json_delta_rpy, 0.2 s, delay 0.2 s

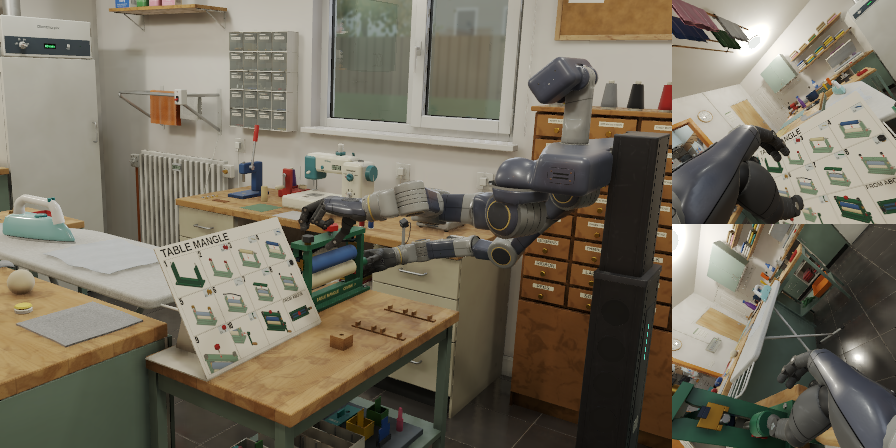R 689 -92 65, -1 100 0, 97 0 -24, 43, tips 14 17 124, 24 75 125, 6 76 125, -10 40 66, -21 39 60. L 463 418 280, 55 19 -81, -77 -27 -58, 54, tips 15 -12 124, 24 -81 125, 6 -81 125, -9 -40 66, -22 -39 59. Base. Camera -435 1604 644, 57 -79 -22, -81 -59 3

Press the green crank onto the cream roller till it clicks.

{"right": {"position": {"x": -1.2, "y": 11.8, "z": 0.9}, "rotation": {"roll": 0.6, "pitch": 0.2, "yaw": 1.2}, "thumb": {"thumb_x": 0.8, "thumb_y": 0.3, "thumb_z": 1.1}}, "left": {"position": {"x": 0.1, "y": -0.6, "z": 0.2}, "grip": 0.57}, "base": {"forward": 0.0, "left": -0.2, "turn_left": 0.0}}
